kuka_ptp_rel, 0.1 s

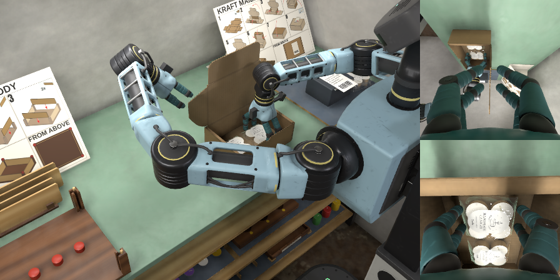R joints 72 18 -87 85 -107 86 67, 471 -26 819, 0 0 -100, -100 -1 0, 89, tips 19 -52 131, 19 53 131, -19 53 131, -19 -53 131. L joints 91 53 -81 73 -55 85 23, 552 223 1041, 0 -64 -76, 100 2 -2, 21, tips 19 19 131, 19 -18 131, -19 -19 131, -19 19 131. Torso joints 666. Base. Camera -277 773 1808, 57 -45 -69, -62 -79 0

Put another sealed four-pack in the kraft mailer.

R: PTP_REL {A1 1.77, A2 0.24, A3 1.36, A4 1.05, A5 1.61, A6 2.17, A7 0.45}
R: GRIP(89.6)
L: GRIP(21.5)
